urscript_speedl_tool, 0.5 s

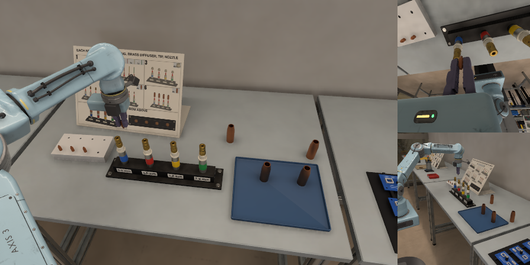R -233 519 578, -1 100 -1, 99 1 -13, 9. Base. Camera 717, -2 70 71, 100 3 0

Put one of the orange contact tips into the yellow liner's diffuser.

speedl(in_tool([-0.032, 0.217, -0.011, 0.00, 0.02, -0.02]), a=5)
rq_move(255)
set_base([0.000, 0.000, 0.000])
